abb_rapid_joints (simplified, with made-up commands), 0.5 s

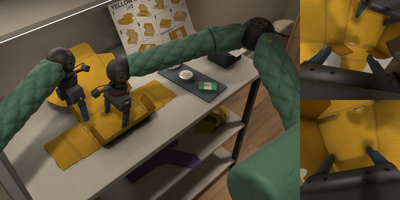R joints 105 29 -102 104 106 -72 -25, 728 36 16, -3 20 -98, 99 13 0, 100. L joints 99 41 -88 99 103 -99 -23, 774 159 91, -9 -1 -100, -99 -13 9, 110. Torso joints 439. Camera 2 328 841, 61 -38 -69, -55 -83 -3
T_ROB_R: MoveAbsJ [104.7,28.8,-102.0,104.1,105.9,-71.6,-25.4], v10, fine, tool0;
T_ROB_R: g_MoveTo 100.0;
T_ROB_L: MoveAbsJ [99.1,40.6,-87.7,99.1,102.6,-98.9,-22.7], v10, fine, tool0;
T_ROB_L: g_MoveTo 110.0;
Set_torso [438.7];

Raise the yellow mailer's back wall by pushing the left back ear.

T_ROB_R: MoveAbsJ [103.8,28.7,-102.6,104.2,104.9,-70.5,-25.5], v20, fine, tool0;
T_ROB_R: g_MoveTo 99.8;
T_ROB_L: MoveAbsJ [99.2,42.8,-86.8,106.1,107.5,-99.7,-17.0], v150, fine, tool0;
